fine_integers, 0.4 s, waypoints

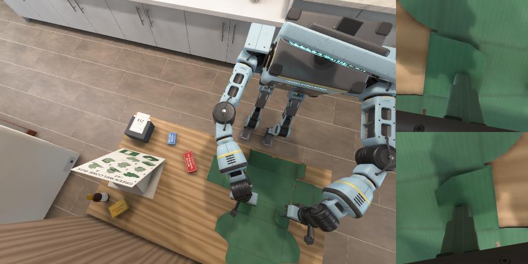R 698 -87 828, 13 30 -95, 4 -96 -29, 0. L 697 86 830, 14 -31 -94, -5 -95 31, 0. Base. Camera 742 -244 1771, -31 -18 -94, -33 94 -7
69793,-8653,82844,-28345,-282,-1958,0,69731,8610,82997,28206,-378,2025,0,0,0,0

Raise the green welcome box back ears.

69858,-9372,84770,-28813,-219,-1971,44,69552,9568,85095,28695,-297,1975,0,2,6,1
